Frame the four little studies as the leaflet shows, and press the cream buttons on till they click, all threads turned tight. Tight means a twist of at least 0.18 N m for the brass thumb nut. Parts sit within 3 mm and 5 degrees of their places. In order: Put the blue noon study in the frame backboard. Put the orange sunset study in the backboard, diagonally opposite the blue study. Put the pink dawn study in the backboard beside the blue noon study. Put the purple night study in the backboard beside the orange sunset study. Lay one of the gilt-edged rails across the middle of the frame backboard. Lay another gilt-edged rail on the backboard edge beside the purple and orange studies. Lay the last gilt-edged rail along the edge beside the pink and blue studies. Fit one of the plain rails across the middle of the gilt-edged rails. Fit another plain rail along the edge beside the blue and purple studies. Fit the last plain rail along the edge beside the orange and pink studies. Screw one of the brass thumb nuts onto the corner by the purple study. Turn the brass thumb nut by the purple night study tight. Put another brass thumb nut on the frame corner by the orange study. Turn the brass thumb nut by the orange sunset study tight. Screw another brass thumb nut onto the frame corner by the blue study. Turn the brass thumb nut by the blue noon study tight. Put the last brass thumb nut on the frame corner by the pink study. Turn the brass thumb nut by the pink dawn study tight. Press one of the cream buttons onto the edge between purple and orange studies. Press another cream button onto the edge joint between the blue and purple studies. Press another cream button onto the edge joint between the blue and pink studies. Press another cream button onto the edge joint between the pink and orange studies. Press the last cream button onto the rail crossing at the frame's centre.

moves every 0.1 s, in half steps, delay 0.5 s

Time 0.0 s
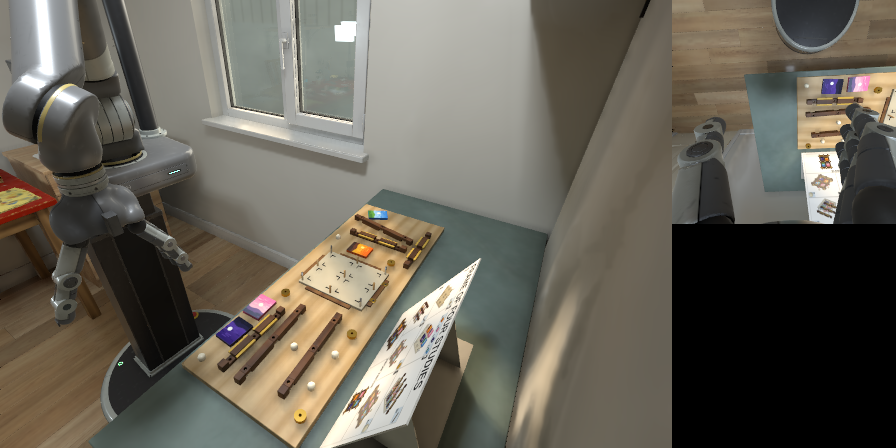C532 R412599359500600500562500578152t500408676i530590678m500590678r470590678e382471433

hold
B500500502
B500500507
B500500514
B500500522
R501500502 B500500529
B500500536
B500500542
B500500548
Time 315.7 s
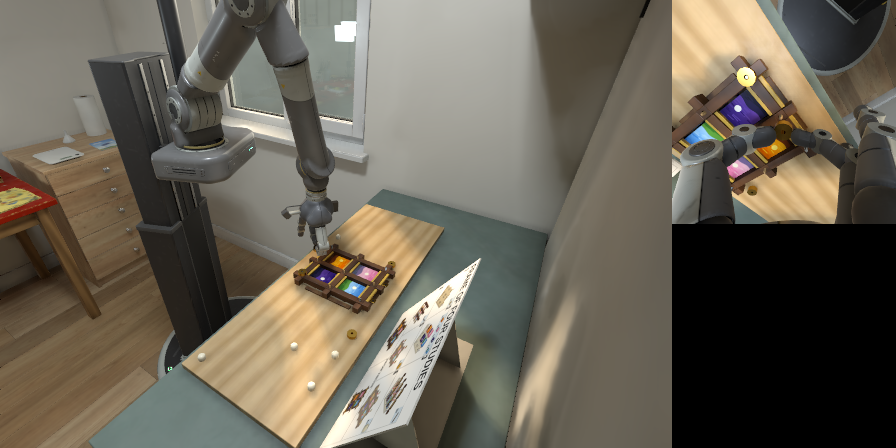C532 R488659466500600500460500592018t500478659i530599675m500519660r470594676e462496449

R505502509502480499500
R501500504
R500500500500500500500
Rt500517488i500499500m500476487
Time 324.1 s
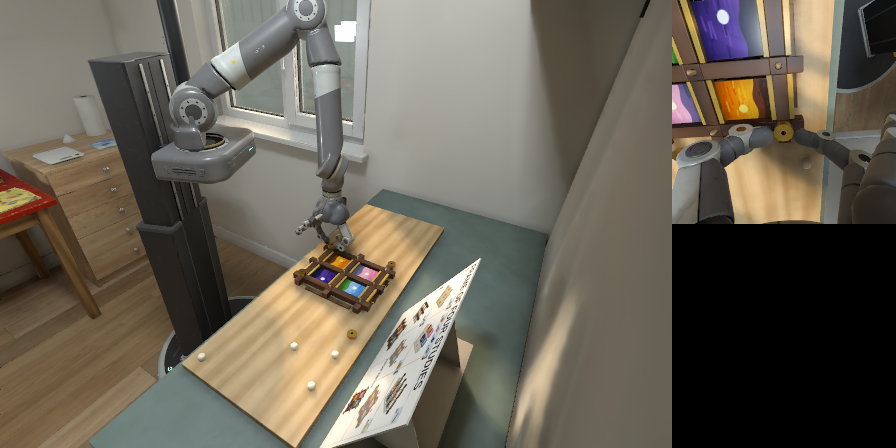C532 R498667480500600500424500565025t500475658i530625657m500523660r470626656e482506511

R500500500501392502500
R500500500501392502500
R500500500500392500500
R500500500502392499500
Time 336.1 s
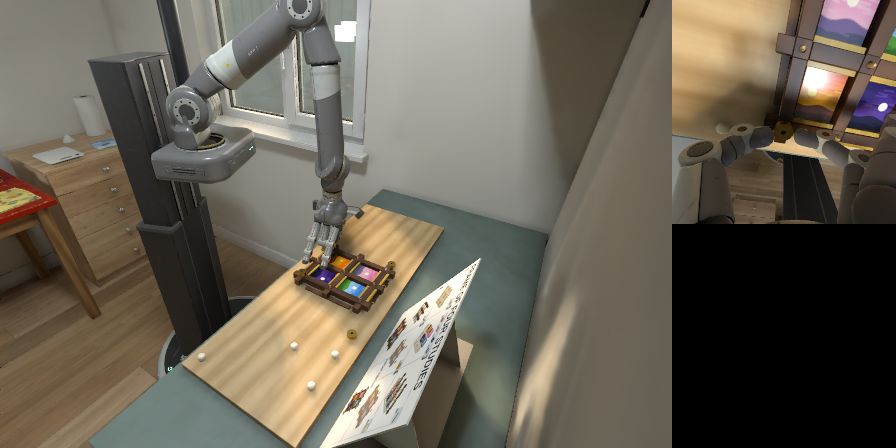C532 R498667480500600500469500405024t500476658i530625657m500523660r470625656e481501492

R498498501500394500500
R499500498500394500500
R499500498500392500500
R500500500501392502500
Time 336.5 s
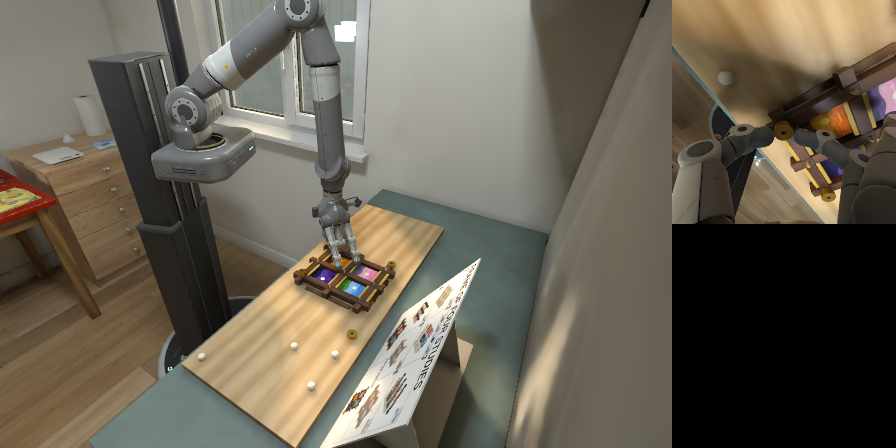C532 R498667480499600500549500413024t500476658i530625657m500523660r470625656e480501487

R500500500501392502500
R500500500500394500500
R499500498500394500500
R500500500500392500500
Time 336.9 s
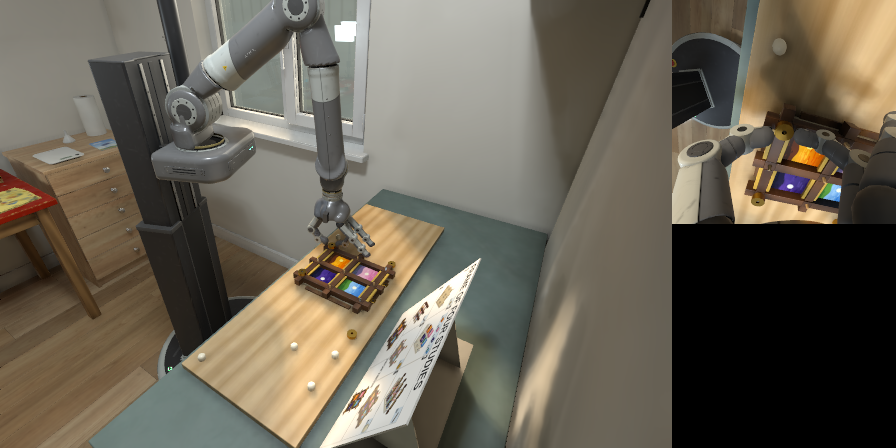C532 R498667480500600499598500478024t500476658i530625657m500523660r470625656e480501483

R500500500500392500500
R500500500500394500500
R499500498500394500500
R500500500500392500500
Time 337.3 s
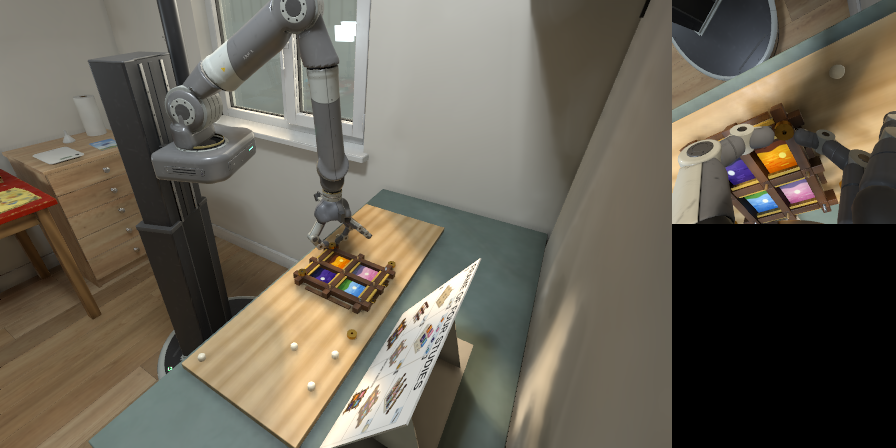C532 R498667480500600500581500558024t500476658i530625657m500523660r470625656e479501479

R500500500500392500500
R502500499500392500500
R500500500500392500500
R500500500500402500500
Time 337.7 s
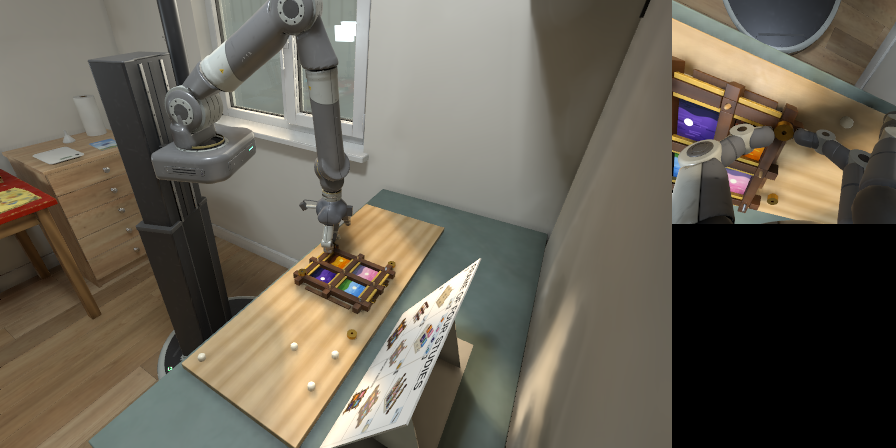C532 R498667480500600500512500599024t500476658i530625657m500523660r470625656e478501475

R500500500500420500500
R500500500500448500500
R500500500500478500500
hold
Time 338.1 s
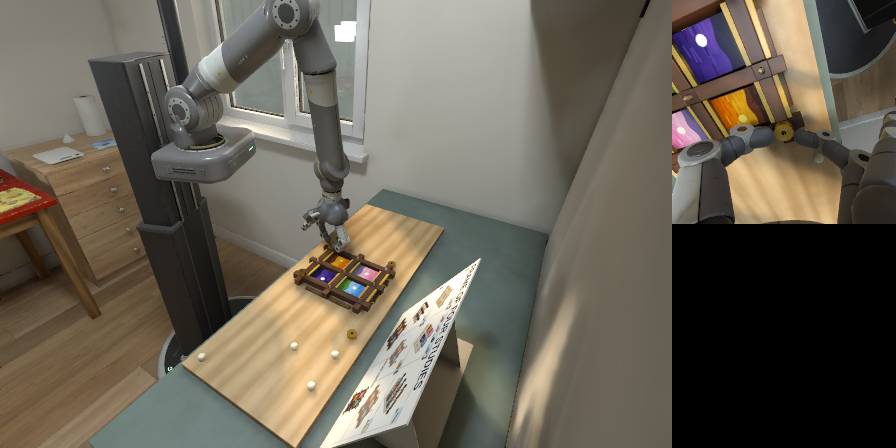C532 R498667480500600500434500575024t500476658i530625657m500523660r470625656e477502467

hold
hold
Rt500504500m500495500
hold
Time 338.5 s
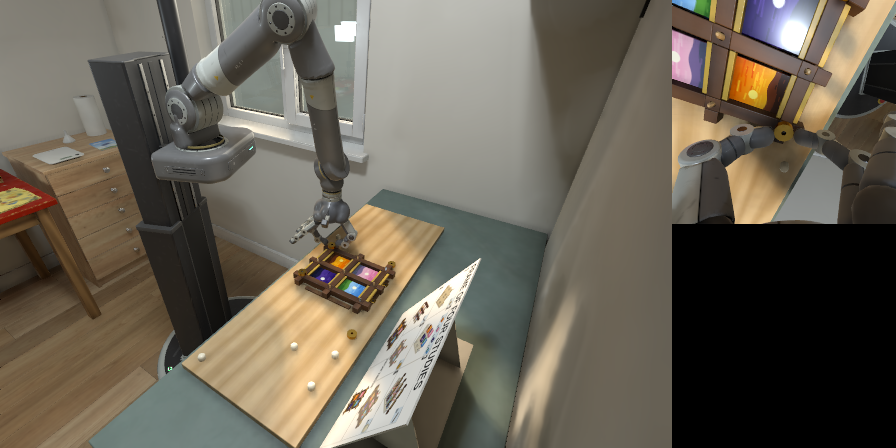C532 R498667480500600500403500524024t500476658i530625657m500523660r470625656e476503461

Rt500504500m500495500
Rt500499500m500499500
Rt500505497i500497503m500490495r500496503
Rt500510494i500493506m500481489r500493506
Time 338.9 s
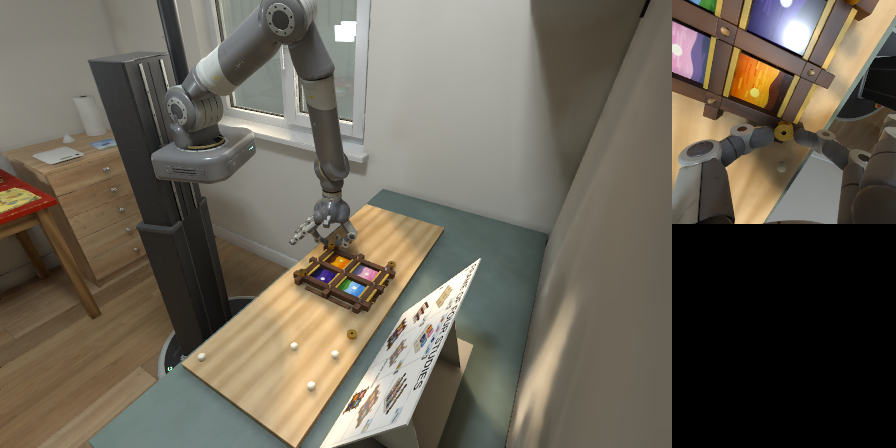C532 R498667480500600500402500522023t500476658i530625657m500522660r470625656e476503461

Ri500493506m500483490r500493506
Rt500511494i500493506m500481490r500492506
Ri500493506r500492506
Rt500512494m500480489r500492506
Rt500512493m500479488r500492505
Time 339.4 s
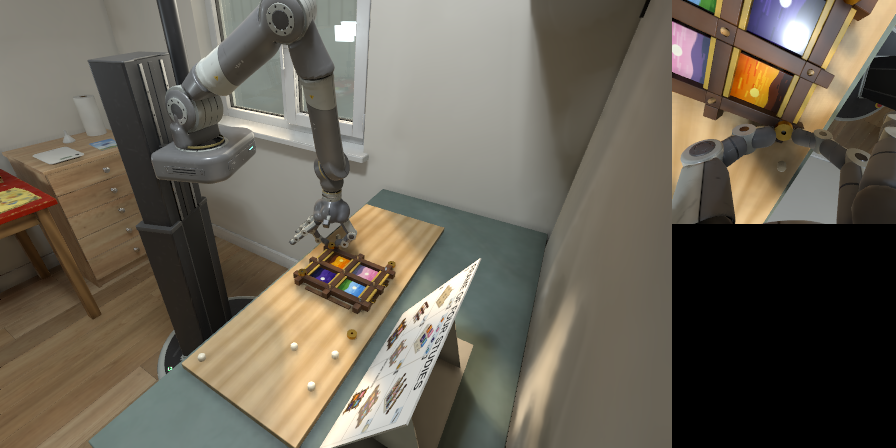C532 R498667480500600500403500522018t500478658i530624657m500519661r470624657e475503461

Rt500513493i500498501r500492505
Ri500498501m500478487r500494504
Ri500509493r500514490
Ri500512491r500514490
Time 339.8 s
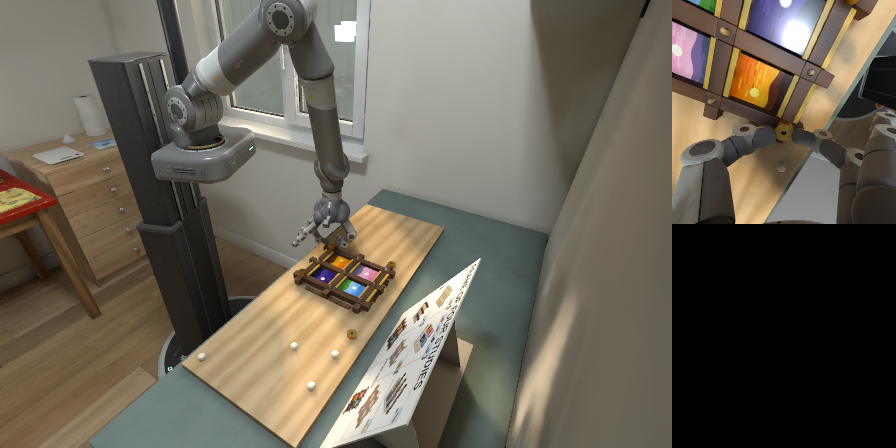C532 R498667480500600500403500522018t500478658i530616665m500519661r470615665e476503461

Ri500510491r500514490
Ri500506495r500511491
Ri500505495
Ri500505495
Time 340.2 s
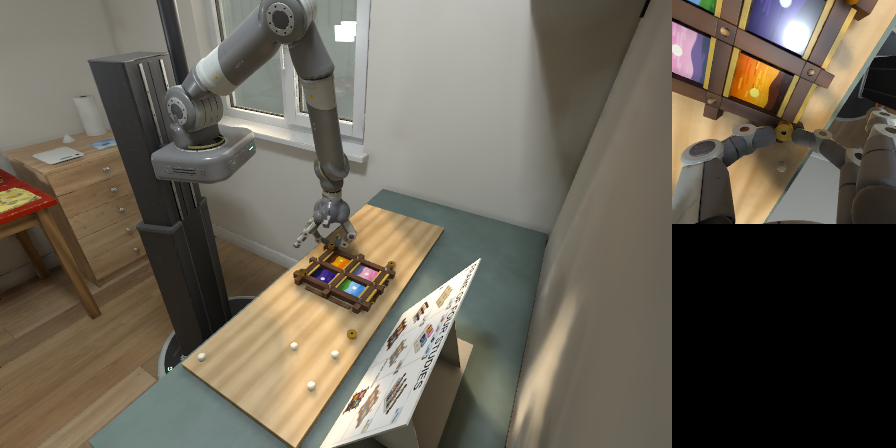C532 R498667480500600500403500522018t500478658i530611668m500519661r470605671e476503461

Ri500505495
hold
hold
hold
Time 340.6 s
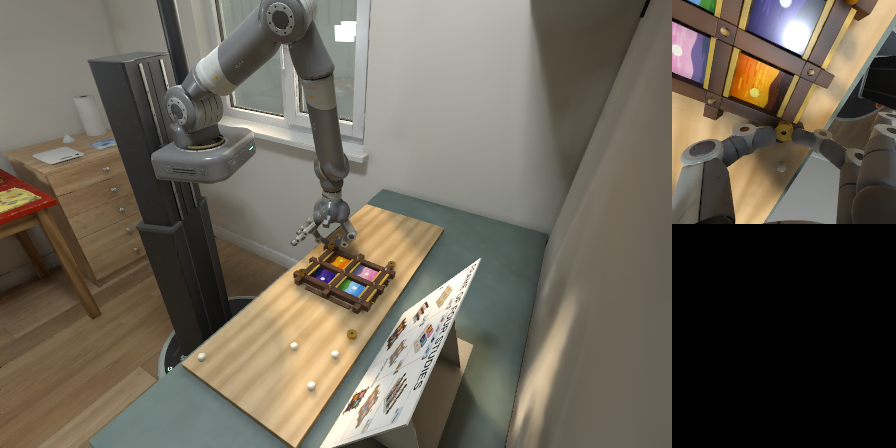C532 R498667480500600500403500522018t500478658i530620661m500519661r470623659e476503461

R500500500500528500500
R500500500500558500500
R500502500500584500500
R500502500500600500500
R500502500500608500500
R500502500500608500500
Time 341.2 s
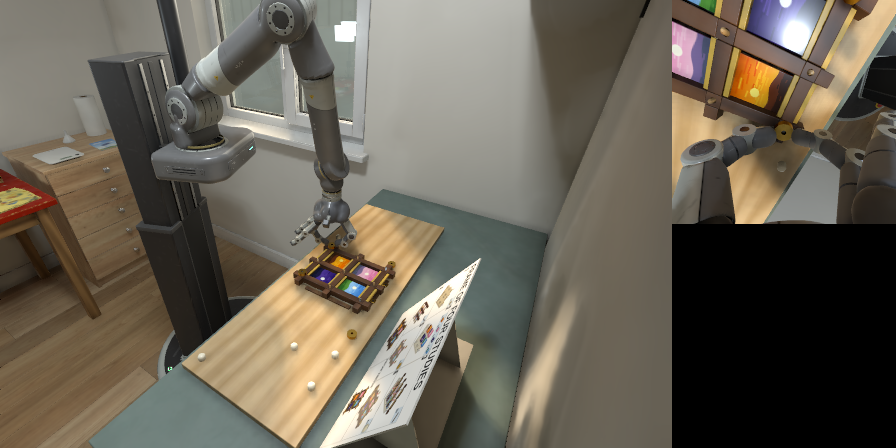C532 R498667480500600500403500525018t500478658i530622659m500519661r470626655e476503461

R502500499500608500500
R502500499500608500500
R500502497500608500500
R500502497500608500500
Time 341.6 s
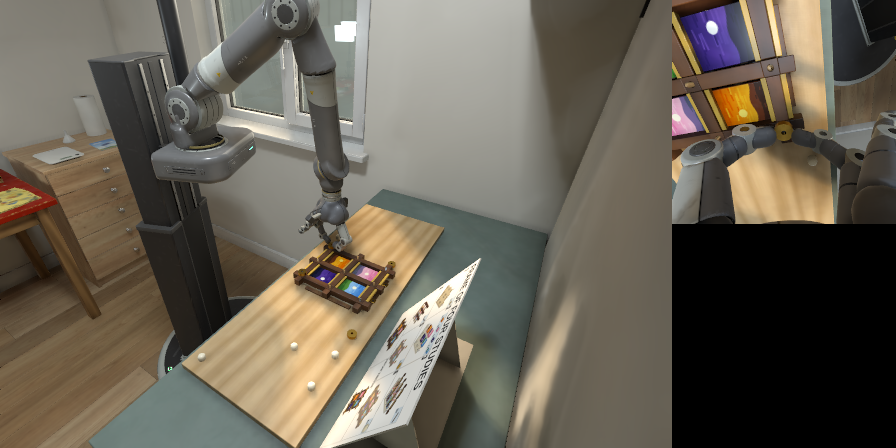C532 R498667480501600500440500580018t500478658i530622659m500519661r470626655e477502467

R500500497500608500500
R500500497500608500500
R500502497500608500500
R499502498502608499500
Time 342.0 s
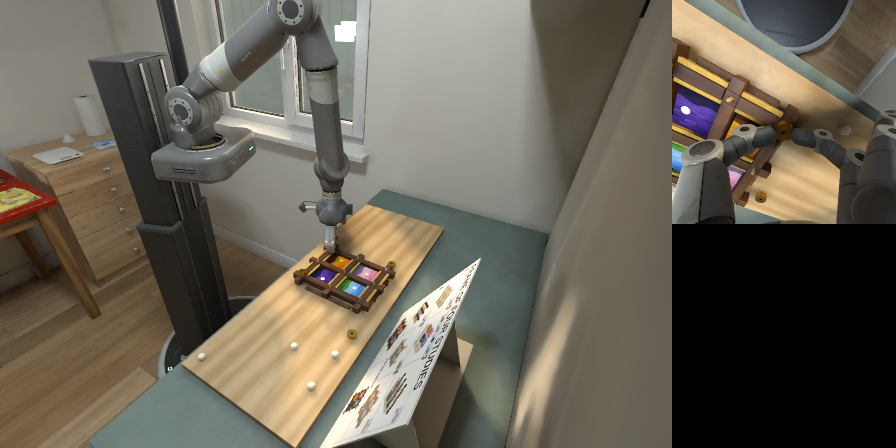C532 R498667480500600499519501598018t500478658i530622659m500519661r470626655e478501475

R499500498502610499500
R499502498500610500500
R499502498500608500500
R499502498500608500500
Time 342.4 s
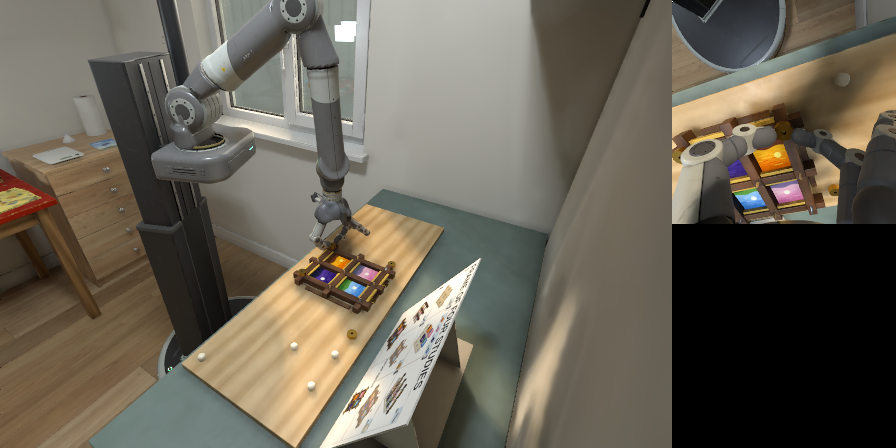C532 R498667480500600499586501552018t500478658i530622659m500519661r470626655e479501480

R499502498500608500500
R499500498500606500500
R499502498500606500500
R499502498500608500500
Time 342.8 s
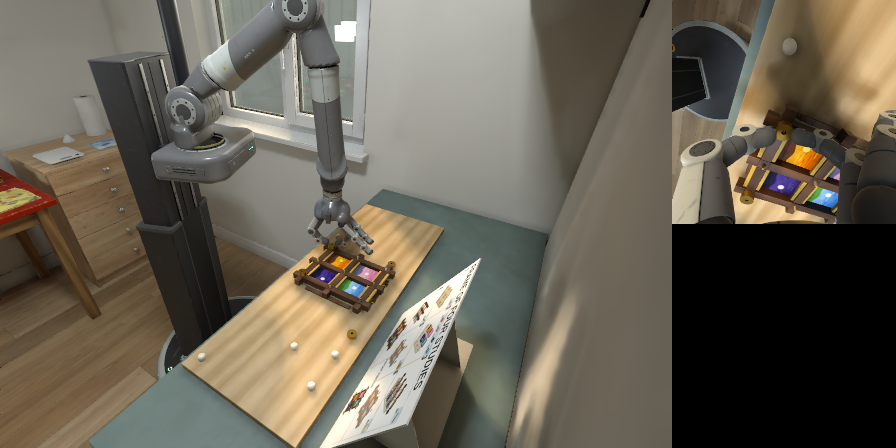C532 R498667480500600500596500471018t500478658i530622659m500519661r470626655e480501483

R500502500500608500500
R498502501498608501500
R500502500498608501500
R500502500500608500500
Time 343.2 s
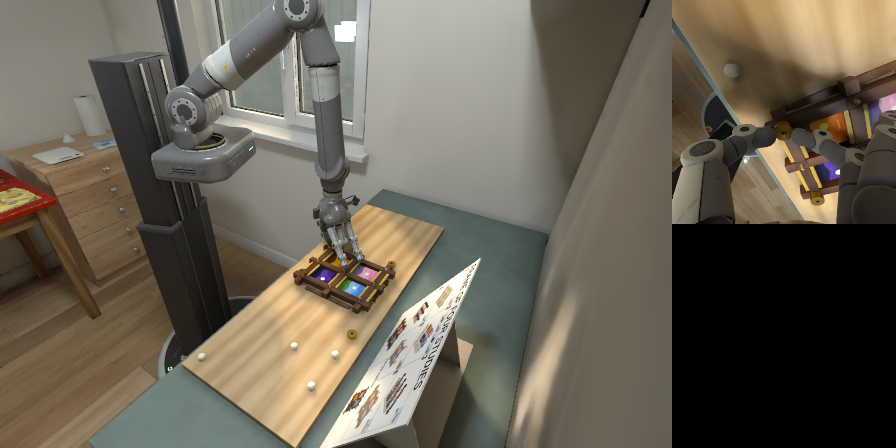C532 R498667480500600500542500409018t500478658i530622659m500519661r470626655e480501485

R500502500500606500500
R500502500500606500500
R500502500498608501500e504510547
R500502500498608501500
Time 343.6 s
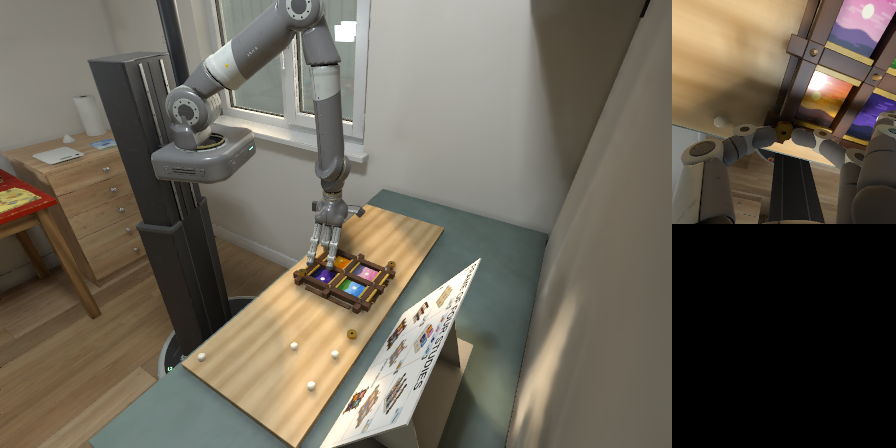C532 R498667480499600500461500408018t500478658i530622659m500519661r470626655e481501490

R500502500500608500500
R500502500500604500500
R500500500500588500500
R501500502500566500500
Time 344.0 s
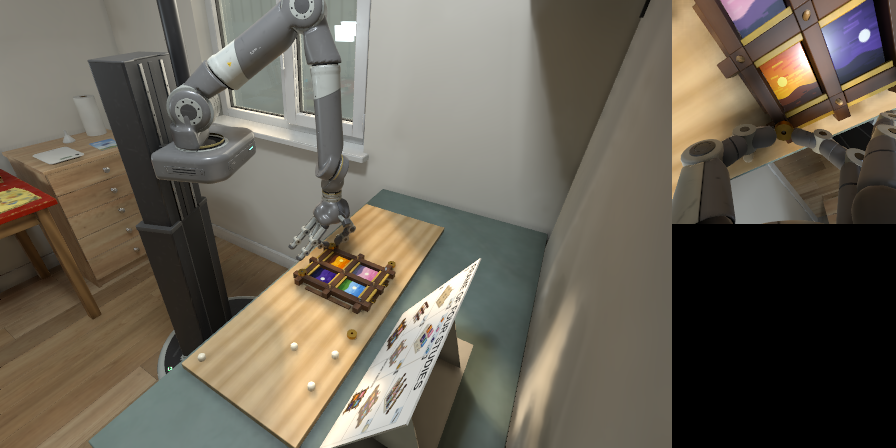C532 R498667480500600501406500467018t500478658i530622659m500519661r470626655e481502498

R501502502500538500500
hold
hold
Rt500510495i500504496m500483491
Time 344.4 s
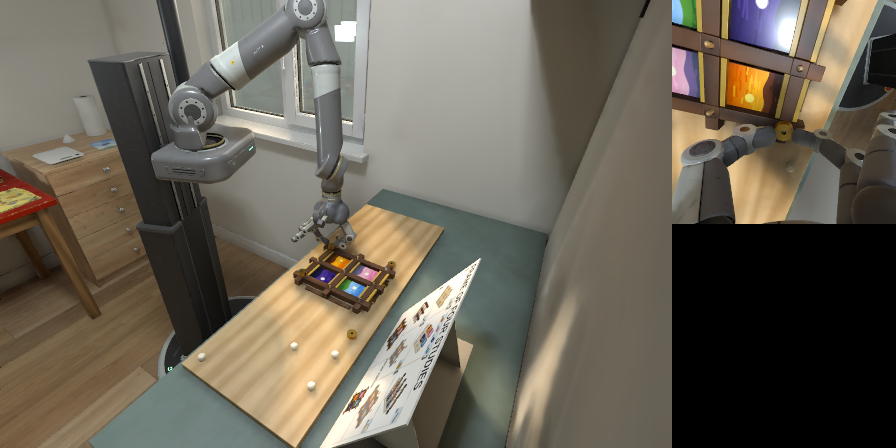C532 R498667480501600500411500546018t500478658i530622659m500519661r470626655e482505509

Rt500503498i500502499m500494497
Rt500499500i500501500m500501500
Rt500498500m500502500
R500500500t500496500m500503500
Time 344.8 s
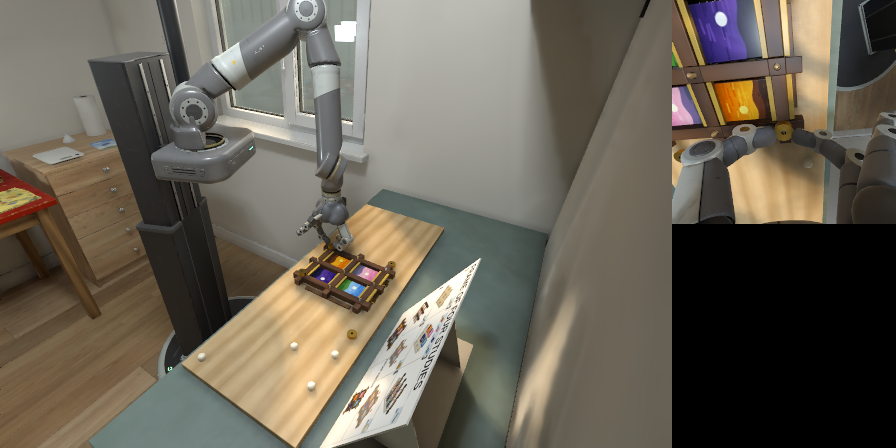C532 R498667480501600500425501566018t500478658i530622659m500519661r470626655e482506513

Rt500497500
hold
Ri500502498r500499501
R500500500
hold
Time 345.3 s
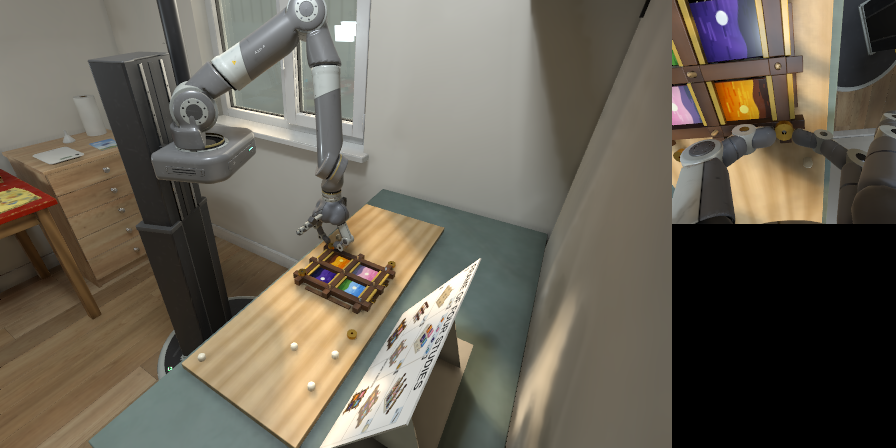C532 R498667480501600500425501566020t500478658i530623659m500521660r470626655e482506514

R500500500500496500500i500504497r500499501
R500500500500472500500t500501500i500504496
R500500500500444500500i500503497
R499500498500418500500
R500500500500400500500
R500500500500394500500
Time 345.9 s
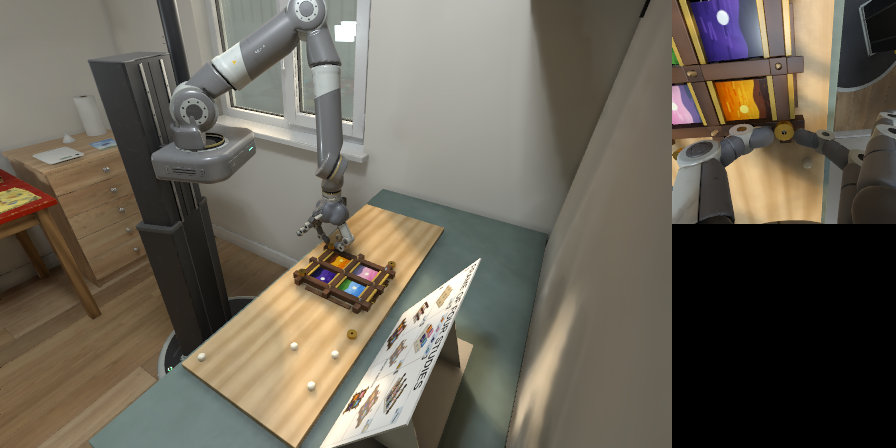C532 R498667480501600500424501565024t500475658i530621660m500522661r470626656e482506513

R500500500500392500500e498488446
R500500500500392500500
R502498499500390500500
R500500500500390500500
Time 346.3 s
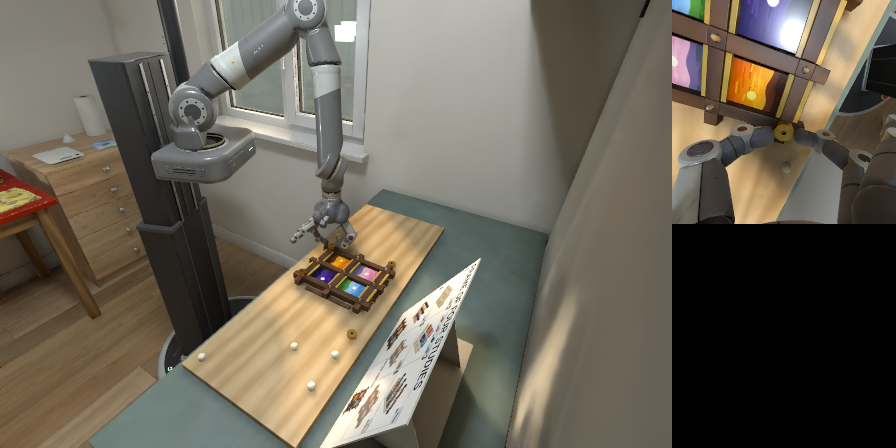C532 R498667480501600500402500522023t500476658i530625657m500522661r470625657e482505509

R500500500500392500500
R499500498501394502500
R500500500501394502500
R500500500500394500500
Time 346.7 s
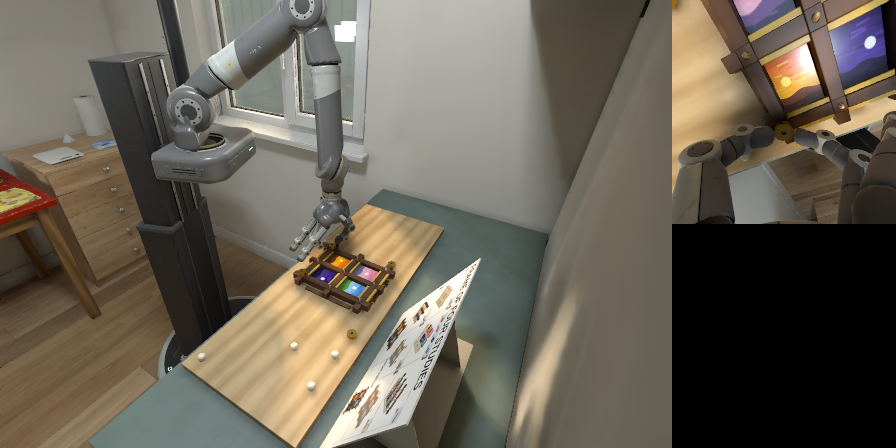C532 R498667480500600500418500442023t500476658i530625657m500522661r470625657e481502498

R500500500500394500500
R499500498500392500500
R500500500500392500500
R498500501500392500500
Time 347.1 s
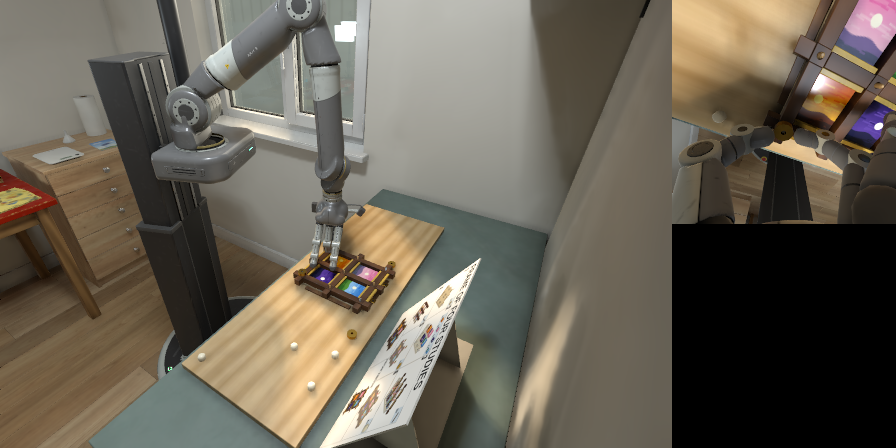C532 R498667480499600500489500401023t500476658i530625657m500522661r470625657e481501490

R498500501500392500500
R499500498500392500500
R500500497500394500500
R500500500500394500500
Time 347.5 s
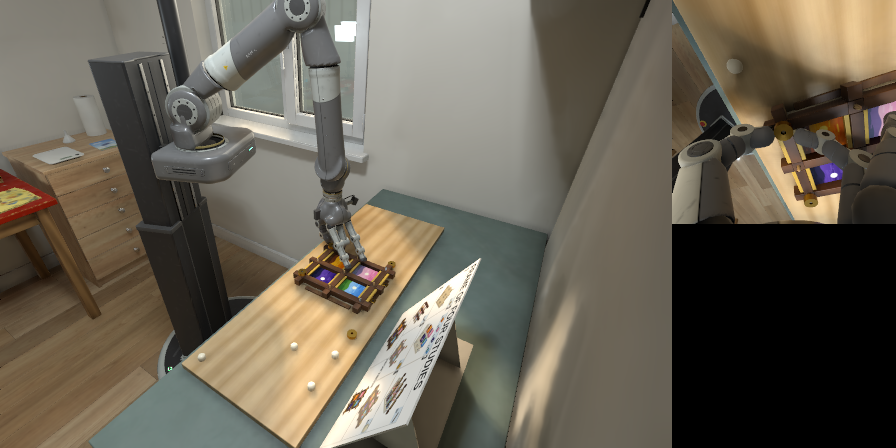C532 R498667480500600500566500425023t500476658i530625657m500522661r470625657e480501486

R500498500500392500500
R500498500498394501500
R500500500498394501500
R500502500500392500500
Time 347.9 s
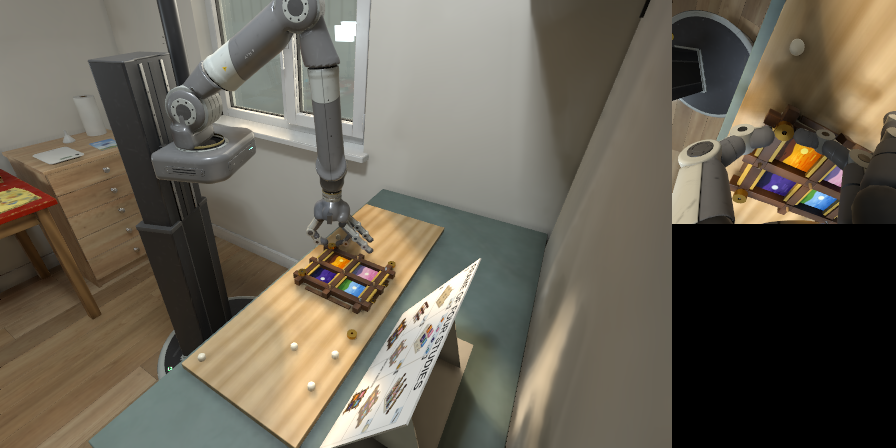C532 R498667480500600500600500499023t500476658i530625657m500522661r470625657e480501483

R499500498500392500500
R499500498500392500500
R500500500500392500500
R500500500500394500500
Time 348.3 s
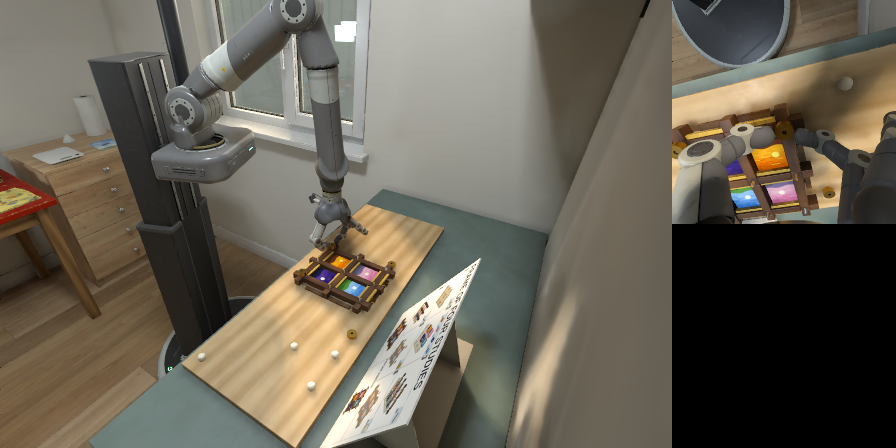C532 R498667480500600499568500573023t500476658i530625657m500522661r470625657e479501480

R500500500500394500500
R500500500500392500500
R502500499500396500500
R502500499500412500500
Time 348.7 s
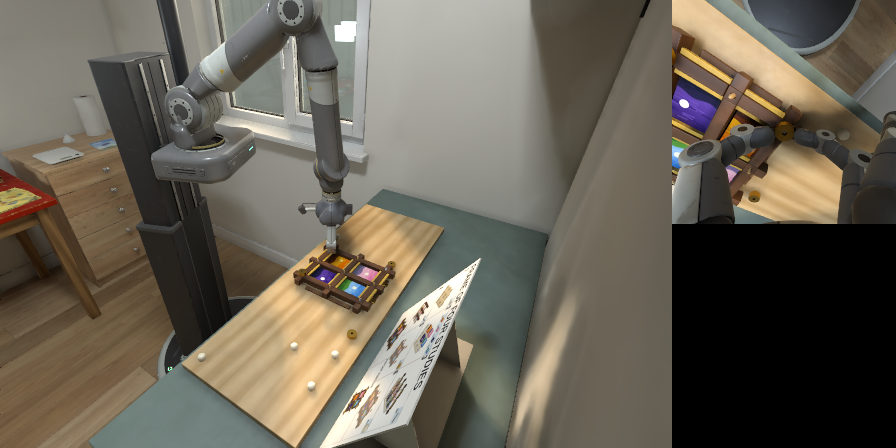C532 R498667480501600500491500600023t500476658i530625657m500522661r470625657e479501475

R500500500500432500500
R500500500500462500500
R500500500
hold
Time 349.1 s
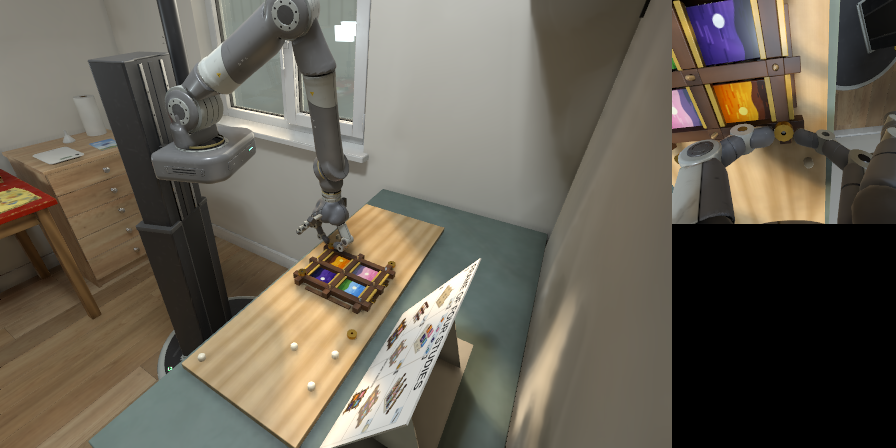C532 R498667480501600500420500560023t500476658i530625657m500522661r470625657e477502467

hold
Rt500504500m500495500
Rt500505500
Rm500494500
